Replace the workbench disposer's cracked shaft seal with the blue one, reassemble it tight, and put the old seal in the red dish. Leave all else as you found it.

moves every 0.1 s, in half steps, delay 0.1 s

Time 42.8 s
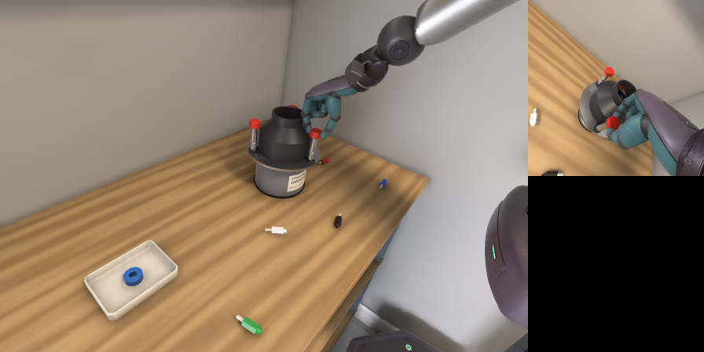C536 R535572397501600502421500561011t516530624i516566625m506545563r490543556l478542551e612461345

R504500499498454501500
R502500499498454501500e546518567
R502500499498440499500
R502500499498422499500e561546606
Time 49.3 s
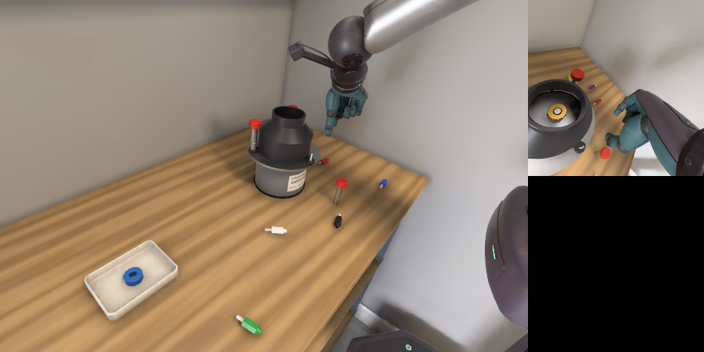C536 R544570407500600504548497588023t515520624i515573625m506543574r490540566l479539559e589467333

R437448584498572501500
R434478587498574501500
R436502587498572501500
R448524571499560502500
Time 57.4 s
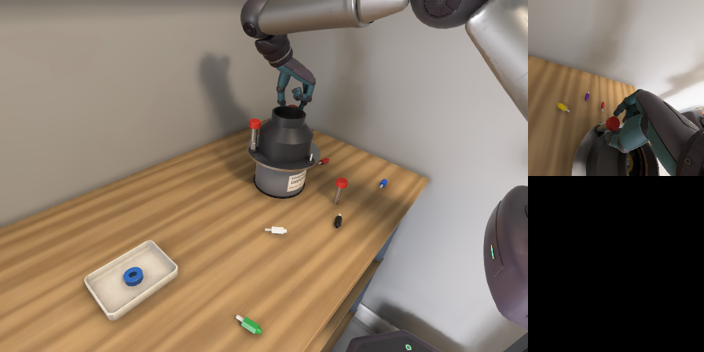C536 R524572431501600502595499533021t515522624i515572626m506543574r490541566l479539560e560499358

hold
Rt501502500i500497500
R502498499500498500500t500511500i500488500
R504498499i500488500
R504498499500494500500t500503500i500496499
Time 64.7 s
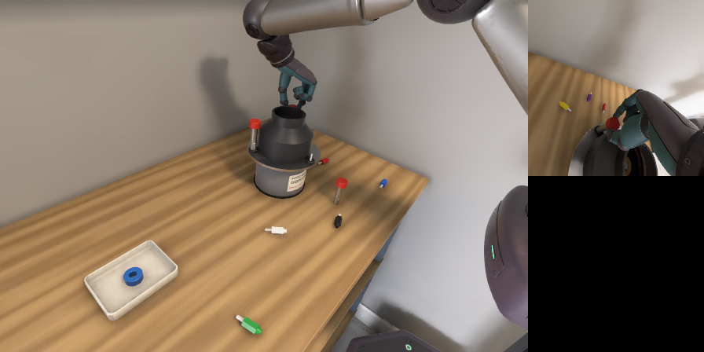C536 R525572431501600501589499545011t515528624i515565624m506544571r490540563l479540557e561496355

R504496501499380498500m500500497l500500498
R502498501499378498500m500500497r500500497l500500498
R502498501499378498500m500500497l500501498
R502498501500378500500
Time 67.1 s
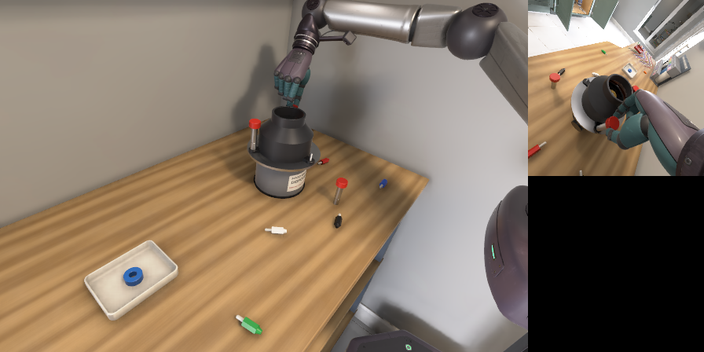C536 R525572431500600502454502411011t516529624i515565625m507545563r490543556l478542551e607517407

hold
R504500501499506498500t499514496i503486496
R504500501500518500500t499506499i501494499
R502500501502552499500t500499500i500501500e561476503
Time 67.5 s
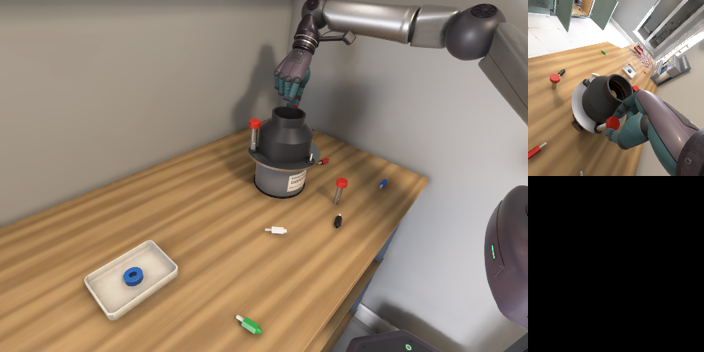C536 R525572431501600501452501412011t515529624i515565625m507545563r490543556l478542551e607518407

R502500499502590501500t501497500i500502500
R502498499502614501500t501495500i499504500
R503496497501624502500
R503498497501626504500
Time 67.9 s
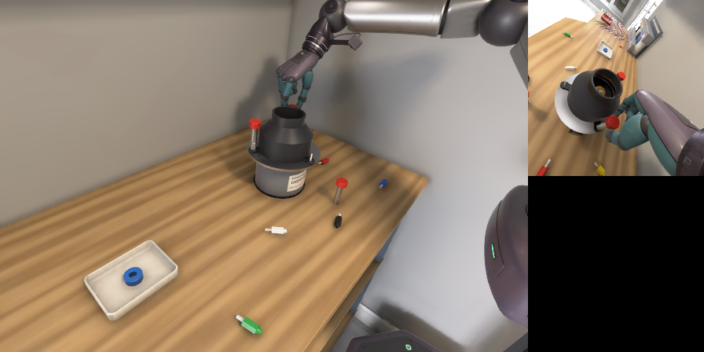C536 R525572432502600502414503449017t515526624i515569625m507545563r490543556l478542551e620510407

R501500496501626504500t500498500m500499502r500499502l500499501
R501500496501622504500t500498500m500499506r500498504l500498503
R501500496501618504500m500498507r500496505l501498505
R501498498503606503500i501501500m500499507r500498506l501499503
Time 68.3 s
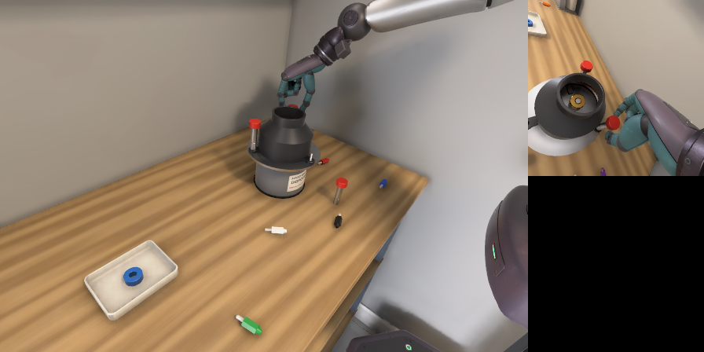C536 R525573432502600501402502522019t515523624i514570625m507544566r490542558l478541553e625488393

R502494499503594503500m500500502r500500504
R502492499503586503500m500500502r500501503l500500502
R502492499502584501500m499500503r500500502
R502492499502584501500r500500502e393488398
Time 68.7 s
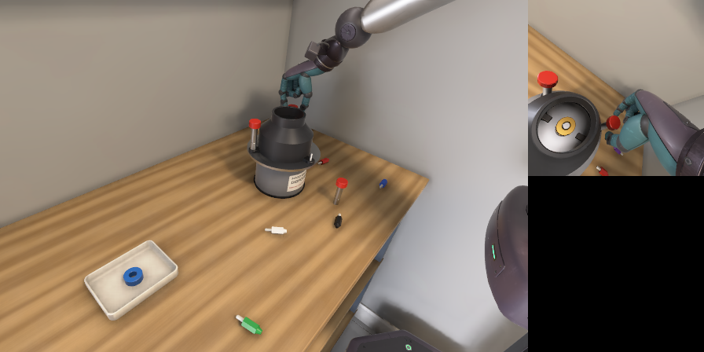C536 R525573431501600500426501567020t515522624i515571625m507543570r490541563l478540556e606473371

R500492500504584501500r500500502l500500502e403502412
R501492502504594501500m500501501
R500496500504608501500
R500496500502620501500
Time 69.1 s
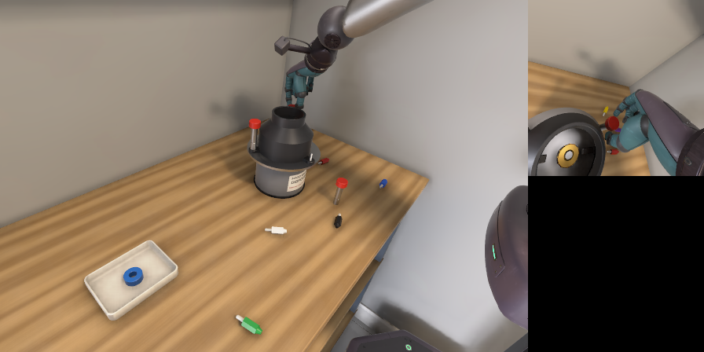C536 R525572432501600500478500597020t515522624i516572625m506543573r490540566l478540559e589472354

R500496500504626501500m500500501l501499501
R502498499502626501500
R501500498502626499500
R501500498500626500500
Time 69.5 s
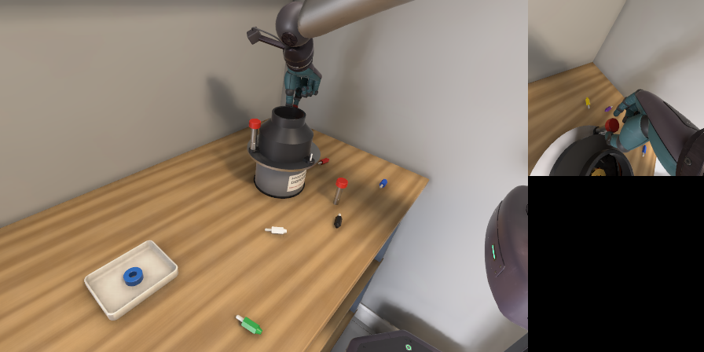C536 R525572432500600502551499586020t515522624i516572625m506543574r490540566l479539560e572481348

R501500496500624500500
R503500495500594500500
R503500495500552500500
R503500497
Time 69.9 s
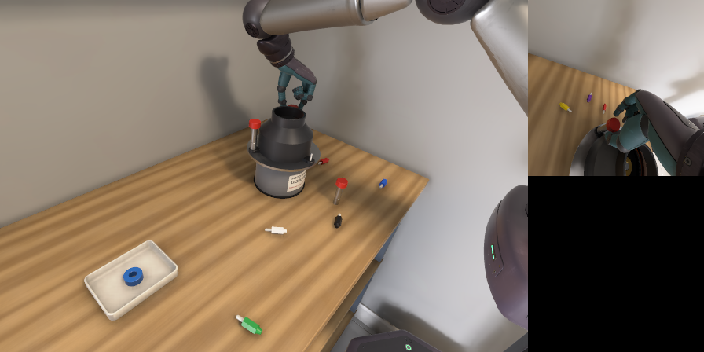C536 R525572432501600502593498536020t515522624i516572625m506543574r490540566l479539560e560498356

hold
hold
hold
hold
Rt500508500i500493500
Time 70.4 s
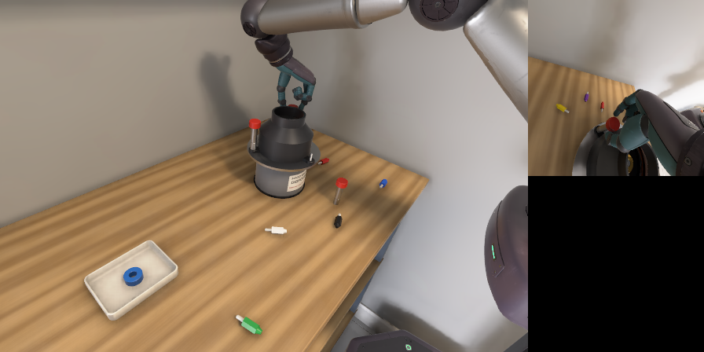C536 R525572432501600502595499532020t515522624i516572625m506543574r490540566l479539560e559500358

Rt500511500i500489500
R504498499500498500500t500511500i500489500
R504498499500496500500t500502499i500499499
R504500499500486500500t500508497i501493497m500500497r500500498l500500498e507488496
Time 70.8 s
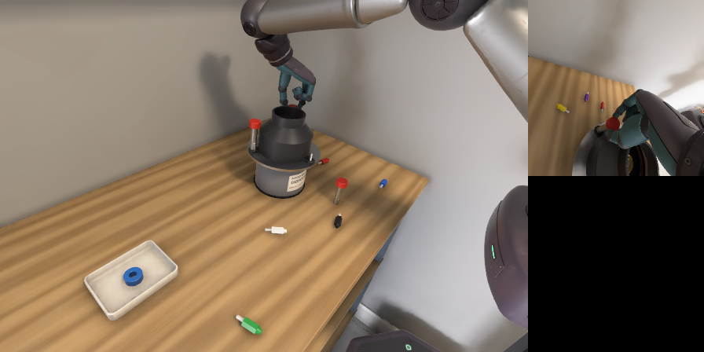C536 R525572431501600502595499533012t515528625i515565626m506543574r490540566l479539560e559500358

R504500499500472500500t501515495i502487495r500500497
R504498499500440500500t501516495m500500497l501500497
R504496499499408498500t501517495i502485496m500500497r500500497l501501497
R504496499499386498500m500500497r500500497
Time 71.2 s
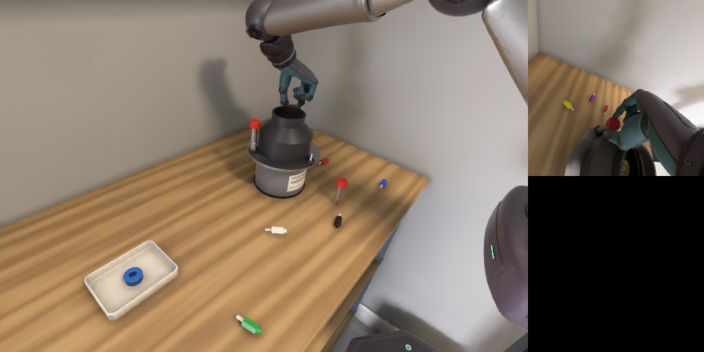C536 R525572431501600502584499554011t516528624i515565625m506544571r490540563l479539557e562495355

R504496499499378498500m500500497l500500498
R504498501498376499500t499517495m500500497r500500497l500500498
R504498499498376499500
R504498499499376498500m500500497r500501497l500501498
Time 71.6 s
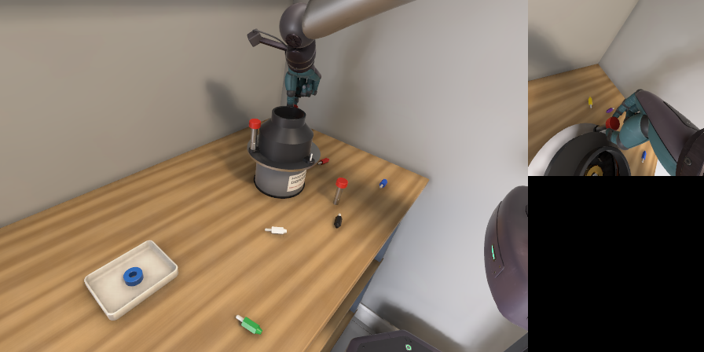C536 R525572431501600501525499597011t517528624i515565625m506544568r490540560l479540554e573480348

R504498499500378500500
R504500499500390500500t499516495m500500497r500501498l500501498
R506500500498404501500
R504500501498414501500e611500603
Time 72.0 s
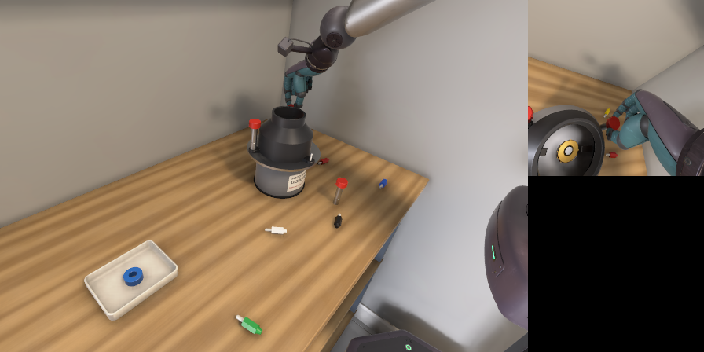C536 R525572431502600501455500589010t516529624i515565625m506544564r490541557l478541552e590471355

R504500501498418501500t499515496m500501499r499501499l500501499
R504500501498418501500
R504500501498414501500
R504500501498402501500
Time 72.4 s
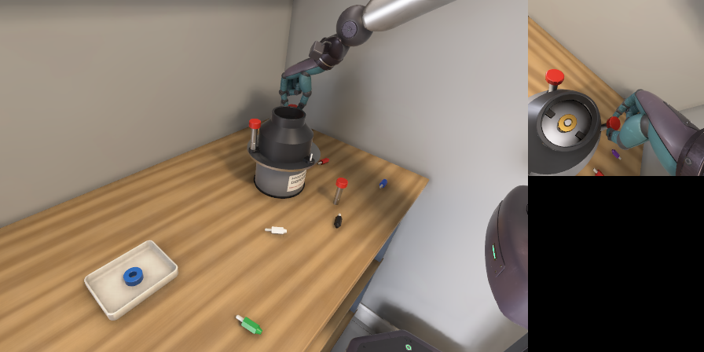C536 R525572431502600502417501556011t515529624i515565625m506545563r490542556l478542551e608473373

R505498503496390501500
R505496503496382501500
R503496503496378501500
R503496503496376501500
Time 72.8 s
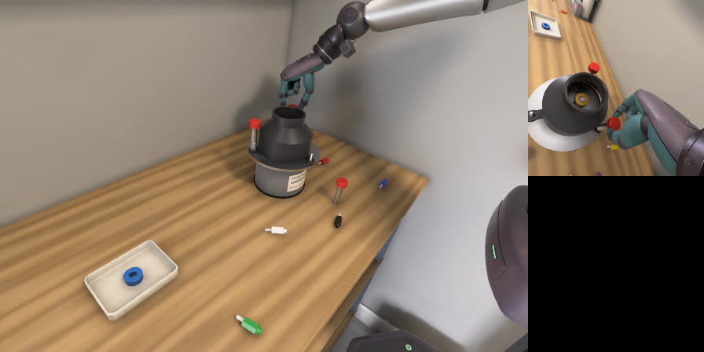C536 R525572431502600502400502492011t515529624i515565625m506545563r490542556l478542551e626491396

R503496503496376499500
R502498501498376499500
R502498501498384499500
R502498499498418499500
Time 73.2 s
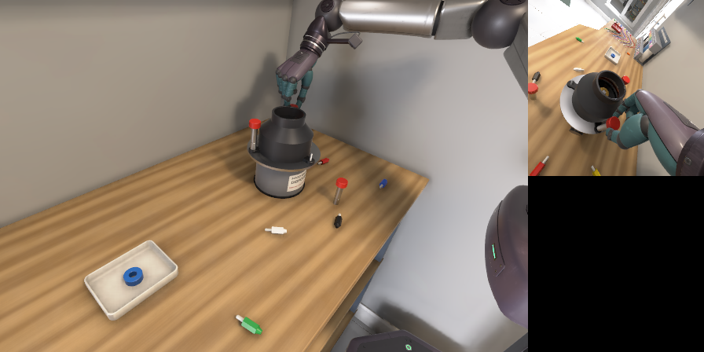C536 R525572431501600502434502425011t516529624i515565625m506545563r490542556l478542551e617511407

hold
hold
hold
hold
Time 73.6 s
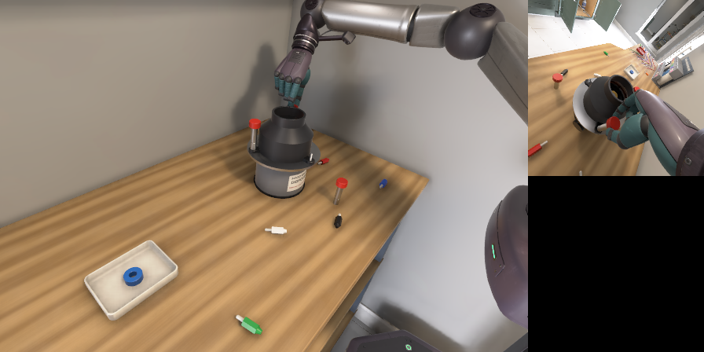C536 R525572431501600502456502410011t516529624i515565625m506545563r490542556l478542551e606517407

R502498499500506500500t499508498i501492498
R502498499500516500500t501500500i500499500e520502505
R502498499501552502500t500498500i500502500
R502498499501590502500t500496500i500504500
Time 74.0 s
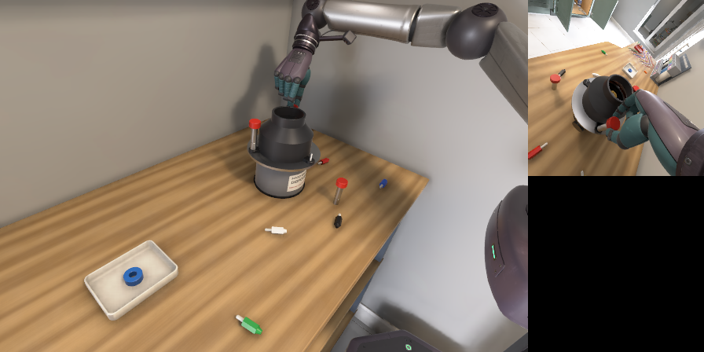C536 R525572431501600501450502413012t516528624i515566626m506545563r490542556l478542551e607517407

R504496499502616501500t500494500i500505500m500499503r500499502l500499501
R503496497501624502500t499495500i500505500m500500506r500499504l500500503
R503498497501626504500i500502500m500498507l500499504
R501500498501626504500m500500506r500499507
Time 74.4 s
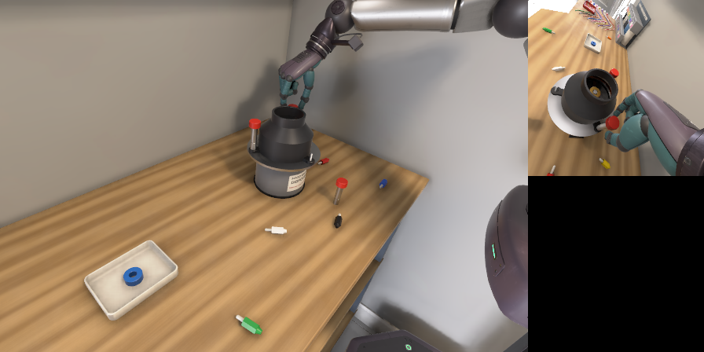C536 R525572432502600501407502464020t516523624i515572626m506544567r490541559l478541553e624505405

R501502498503622503500m500500505r500499505l501498505
R501500498502618501500m500500502r500499505l501498503
R501498498503606503500m500500502l501499503
R502494499503594503500m500500502r500500501l500500502
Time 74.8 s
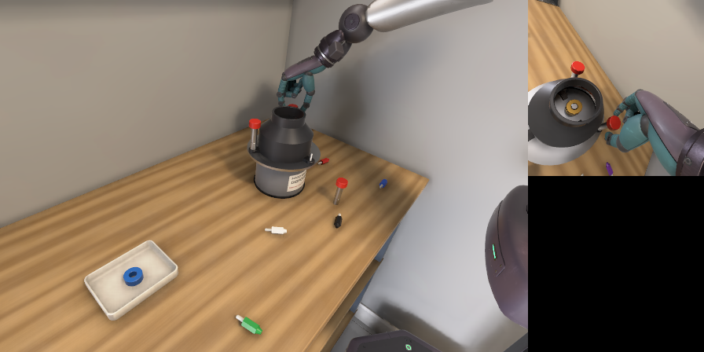C536 R525573431502600500407502537021t515522624i515572625m506543572r490540565l478539558e621483388

R504494501503586503500
R502492501502584501500
R502492499502584501500e392486394
R502492499504584499500e400502408
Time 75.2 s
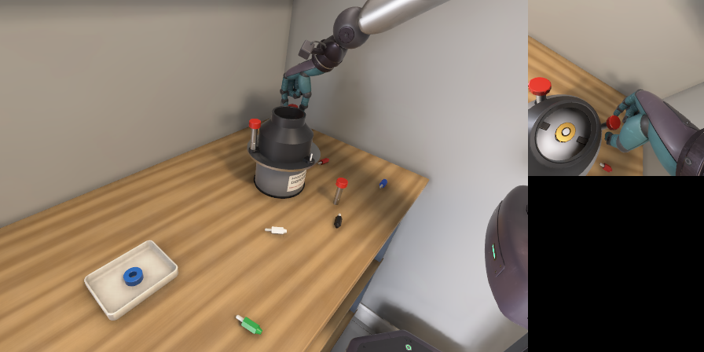C536 R525573431501600500439501579021t515522624i515572625m506543574r490540566l478539559e602471366

R502494501504594499500l501500500e401516420
R502494501504610499500
R501494502504622501500
R500496500504626501500
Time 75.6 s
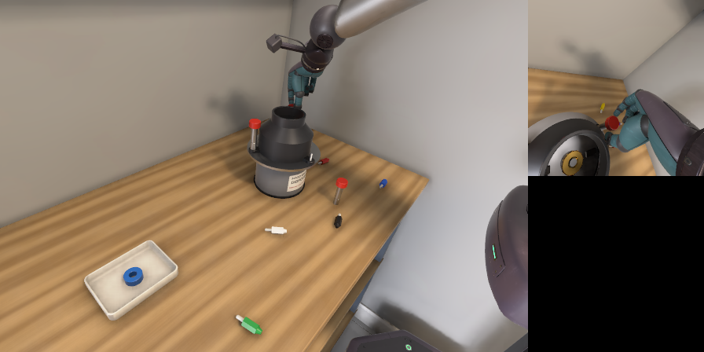C536 R525572431500600500495500600021t515522624i515572625m506543574r490540566l479539559e584473351

R500496500504626499500e410574503
R501498498502626499500
R501498498502626499500
R503500497500624500500
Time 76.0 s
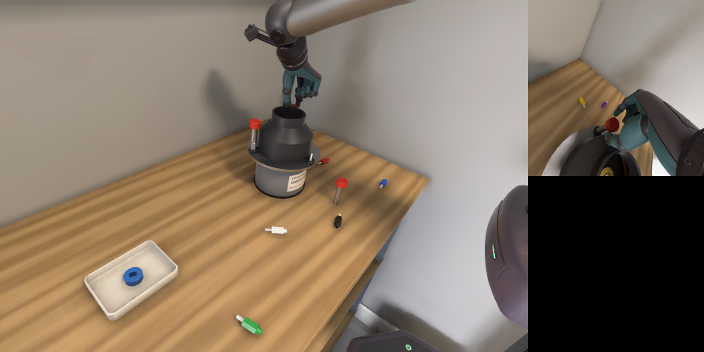C536 R525572432500600502559499581021t515522624i515572625m506543574r490540566l479539559e568485350

R503500497500594500500
R503500497498554501500
R503498497
hold
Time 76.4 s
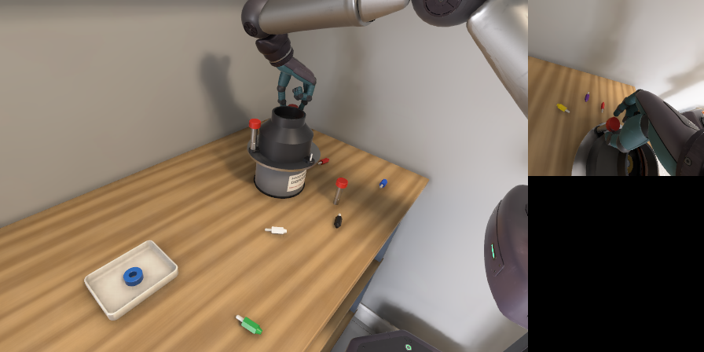C536 R525572431501600502595499532021t515522624i515572625m506543574r490540566l479539559e560499358

hold
R502500499500498500500t500502500i500497500
Rt500512500i501488500
R502498499500496500500t500505500i500494500
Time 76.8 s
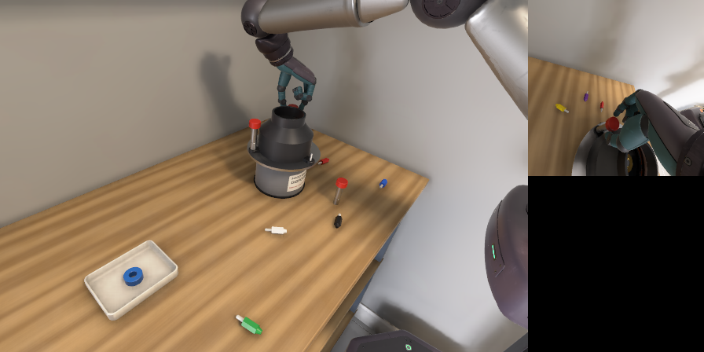C536 R525572431501600501595499532019t515523624i515571626m506543574r490540566l479539559e560499358

R502498499500494500500t500507499i500494499m500500499
R502498499500486500500t501511496i501490496m500500497r500500497l500500497
R502498499500472500500t501517495i502484495
R502498499499440498500m500500497r500500497
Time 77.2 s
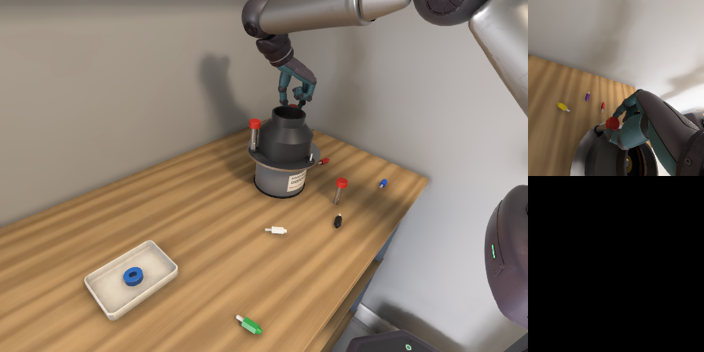C536 R525572431501600501593499537011t516528624i515565625m506544573r490540564l479539558e560498357

R502496499499408498500t501516495i503484495m500500497r500500497l501501498
R504496499499386498500m500500497l501501498
R504496499499378498500m500500497r500500497l501501498e576412466
R502496501500376500500i502484495m500500497r500501497l500500498
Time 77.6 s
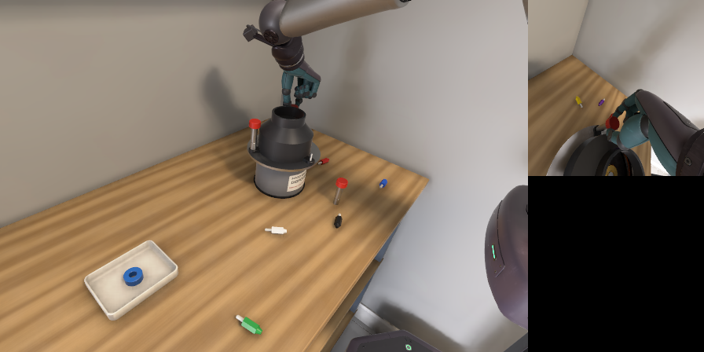C536 R525572431501600501559498581011t516529624i516565625m507544569r490540561l479540555e566487350

R502498501498376501500
R502498499498378501500t500516496m500500497r500501497l500500498
R502498499498380501500
R502498499500392500500m500500497r500501498l500501498
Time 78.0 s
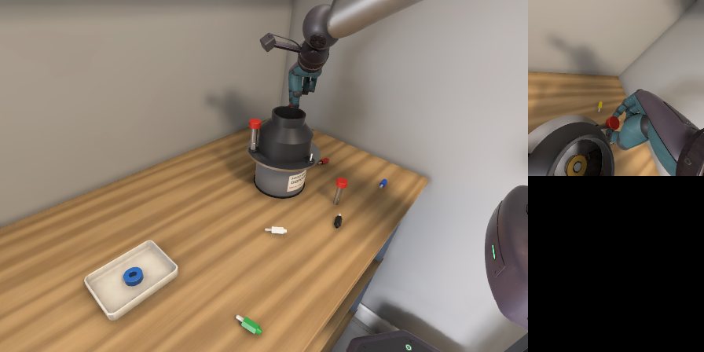C536 R525572431501600501486500599010t516529624i516565625m507544566r490541558l479540553e582474350

R502498499500404500500
R502500499500414500500
R502500499498418501500m500501499r500501499l500501499
R502500499496418501500
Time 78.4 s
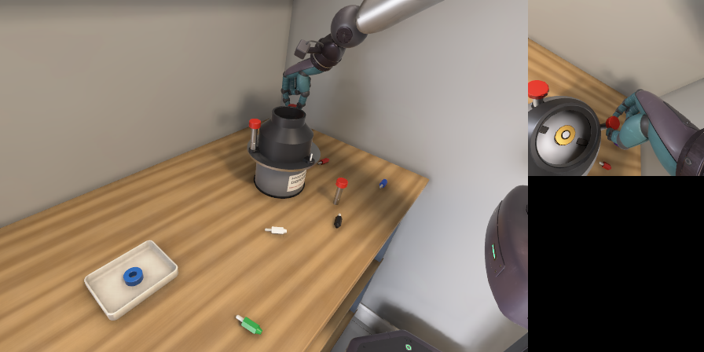C536 R525572431502600502433500574010t516529624i516565625m507544563r490541557l478541551e599471363

R502500499496416501500e620562628
R502498499496404501500
R502498499496392501500
R502496501496382501500
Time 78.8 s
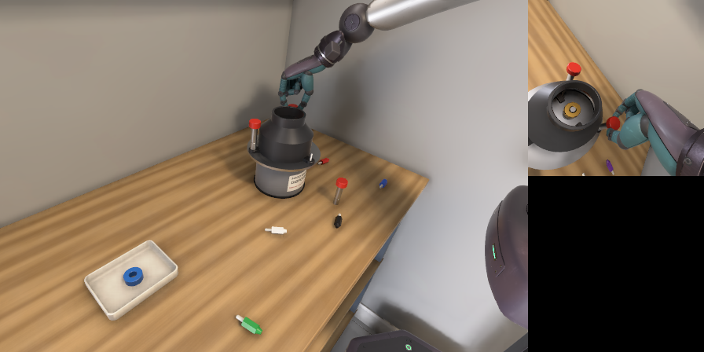C536 R525572431502600503404502527011t515529624i515565625m507545563r490542556l478542551e618479384

R502496501494378502500
R502496501496376499500
R502498499496376499500
R501498498498376499500
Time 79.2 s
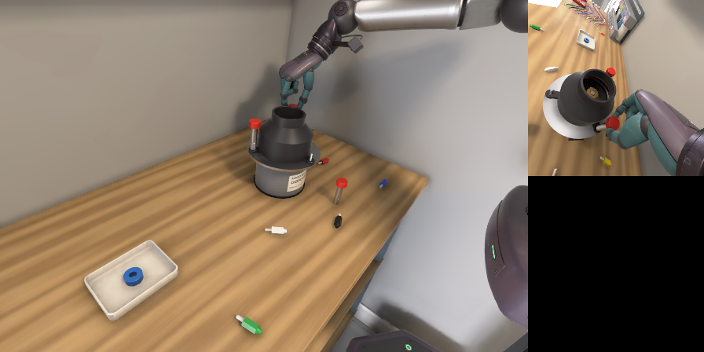C536 R525572431501600503411502454011t516529624i516565625m507545563r490542556l478542551e625503403

R503496497498384499500
R503484497498418499500
R503470497
R503458497
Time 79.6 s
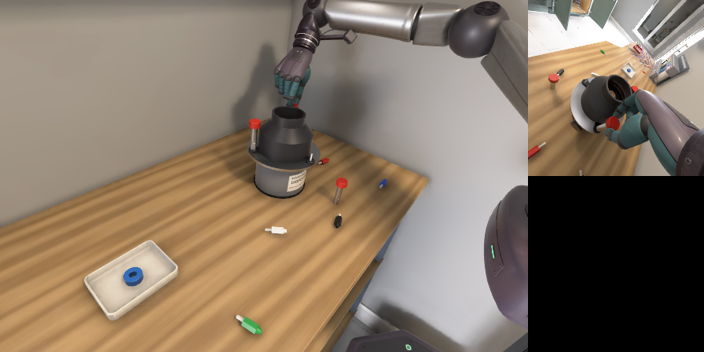C536 R525571431500600502455501411011t516529624i516565625m507545563r490542556l478542551e608517407

R503458497
R501470498499500498500
hold
hold
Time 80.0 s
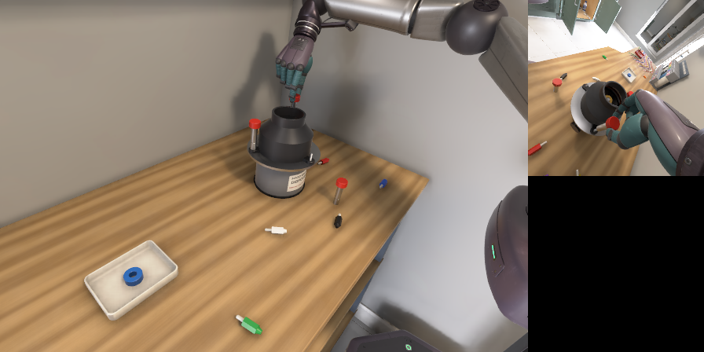C536 R525564431501600501457501410011t516529624i516565625m507545563r490542556l478542551e605515406

hold
hold
Rt499516495r499501500
hold
R499498498
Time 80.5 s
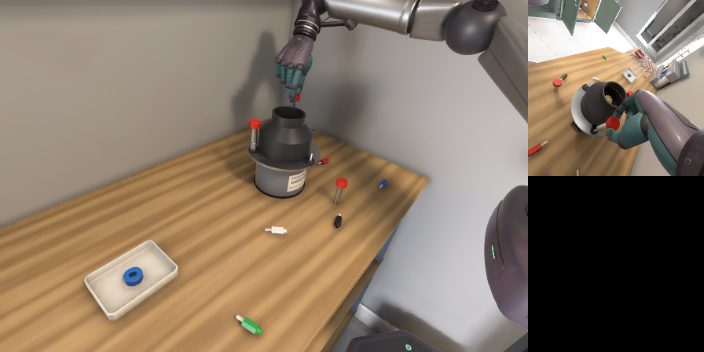C536 R525564431501600501457502410011t515529624i516565625m507545563r490542556l478542551e604515406

hold
hold
hold
R507484511500514500500t503516496
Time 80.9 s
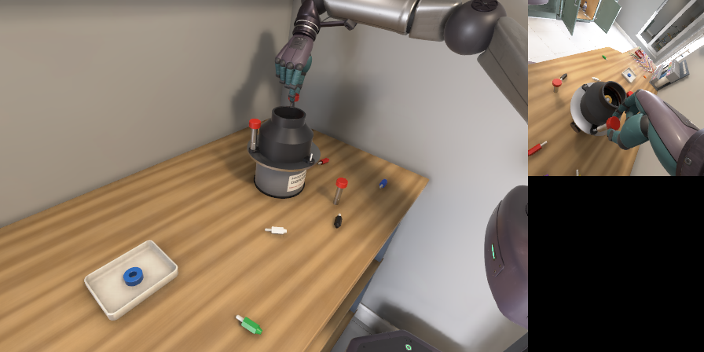C536 R525564431501600501457502410011t513529624i516565625m507545563r490543556l478542551e604515406

R513474528500532500500e530492503
R525496556502560501500
R534534574502580501500
R540564591501596502500
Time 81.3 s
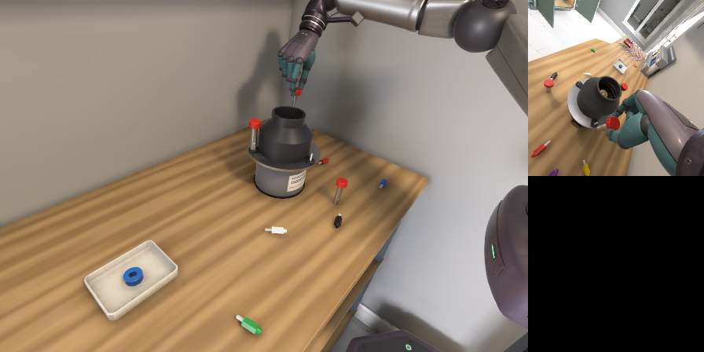C536 R527563438501600502437502423011t515529624i516565625m507545563r490543556l478542551e609513406

R542574597501602502500
R542576597501604504500
R542578597503604503500
R541580595503602503500e541492498
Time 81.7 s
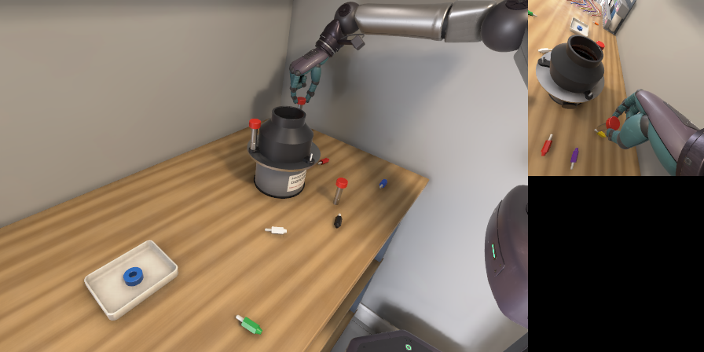C536 R534576455501600501403501474011t515529624i516565625m507545563r490543556l478542551e624512408

R538582589502596501500e518494497
R528586567502570501500
R516588539502542501500
R506580515502518501500
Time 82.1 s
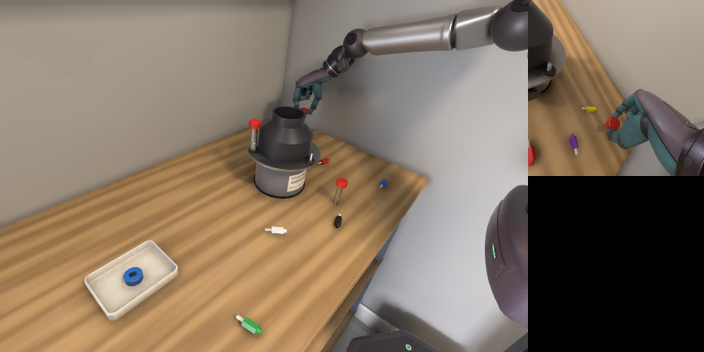C536 R540591470501600500403501526011t515529624i516565625m507545563r490543556l478542551e628512408

R503562503
R501536498
hold
hold
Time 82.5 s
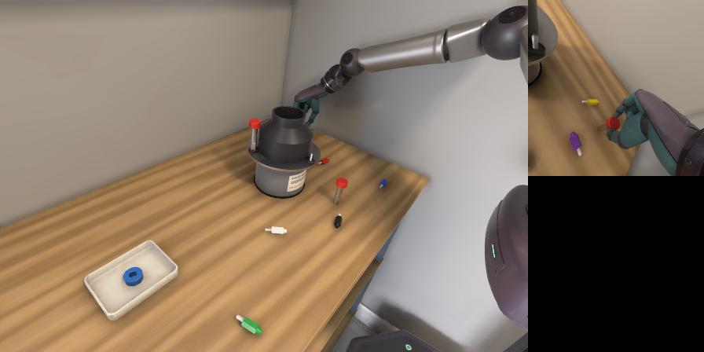C536 R540602471500600501405500531011t515529624i516565625m507545563r490543556l478542551e628517410

hold
Rt502512496i501488496
Rt500504499i500496499
Rt500499500i500501500
Rt500497500i501503500
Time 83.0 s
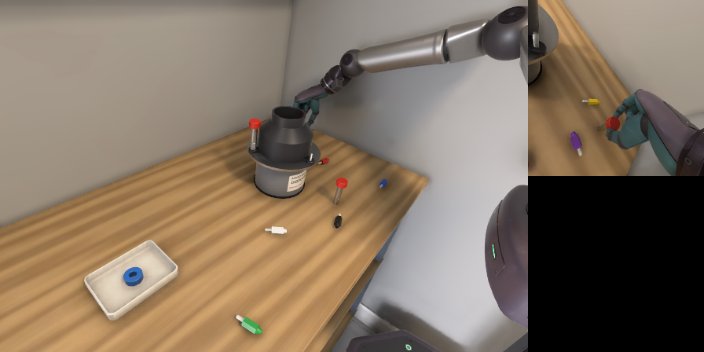C536 R540602471500600501405500531012t515528624i515565625m507545563r490543556l478542551e628517410

Rt500495500i501505500
Rt500492500i500508500m500499505r500498504l500498503
Rt500494500i499505500m500498507r500499504l500499503
Rt500497500i499502500m500498508r500498507l501498506
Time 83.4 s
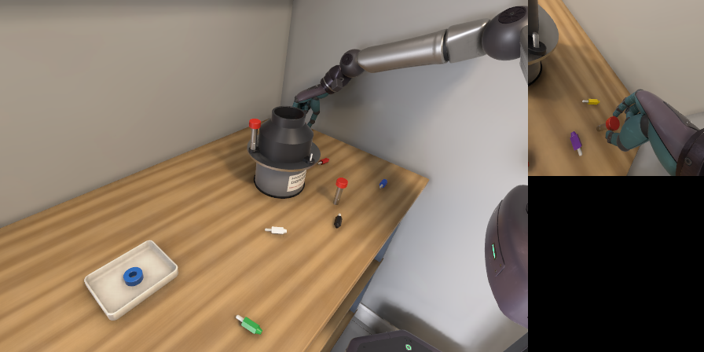C536 R540602471500600501405500531019t515523624i516571625m507544564r490542556l478542551e628517410

Rm500500506l501499503
Rm500501504r500500504
R499494498m500501503r500500502l500500502
R499476498r500500502
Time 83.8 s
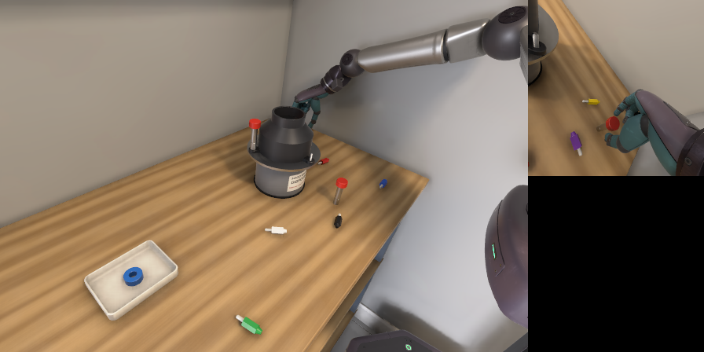C536 R540602471500600501405500531023t515520624i515573625m507543572r490541563l478540556e628517410

R499452496500502500500
R494426483500514500500r500500502l500500502
R483412467502528499500
R464414441502552499500l501500501
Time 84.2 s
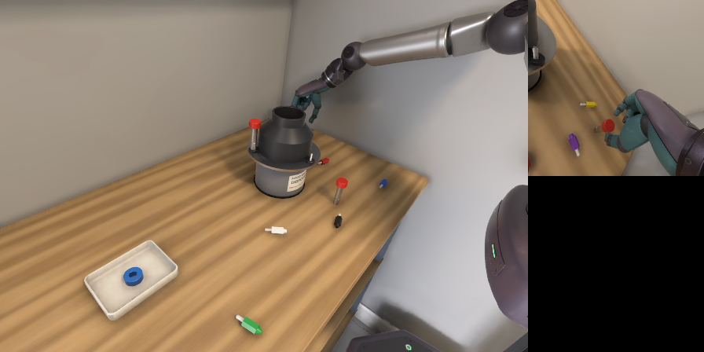C536 R540595471501600501406500533023t515520624i515573625m507543574r490541565l478540558e627512408

R453424421500572500500l501499501
R449434414500582500500
R452438417502582501500
R453438423502578501500
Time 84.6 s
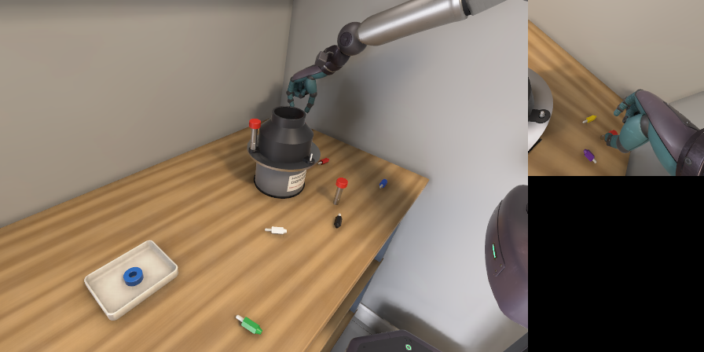C536 R533582459501600501425501566023t515520624i515573625m507543574r490541566l479539560e612487391

R453438423502578501500e380452357
R453438423502578501500e399474371
R450438418502584499500e410490385
R446438411502590499500e415506402
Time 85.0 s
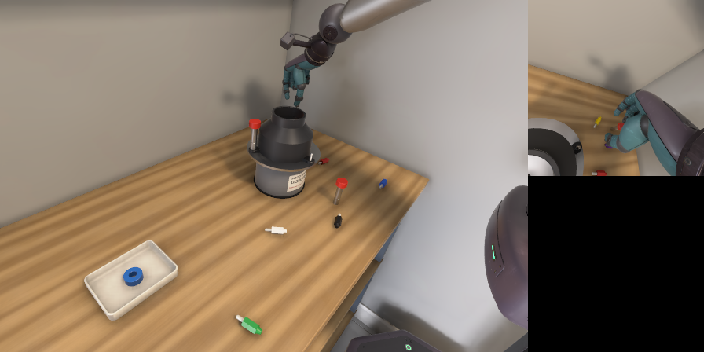C536 R524571445500600501464499593023t515520624i515573625m507543574r490541566l479539560e590475364

R440446402502596499500
R437462399502600499500
R435480393500604500500
R435496391499606498500
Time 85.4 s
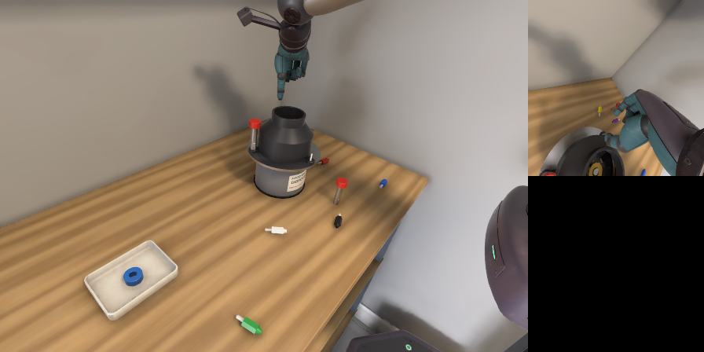C536 R514561428499600502521498598023t515520624i515573625m507543574r490541566l479539560e576478349

R435506391499606498500
R441518402499596498500
R462536431498568499500
R482548461498538499500
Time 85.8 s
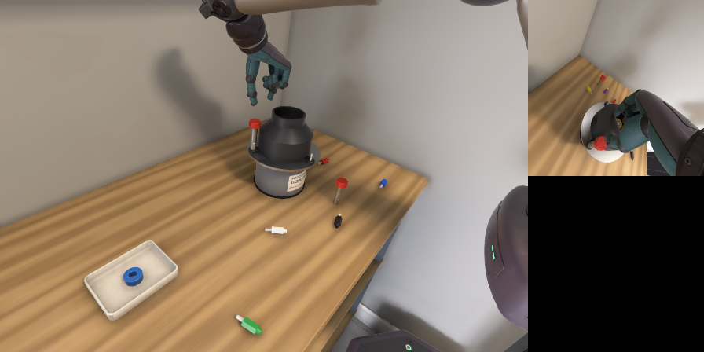C536 R502561410500600503575498566023t515520624i515573625m507543574r490541566l479539560e559494345

R498538484
hold
hold
hold
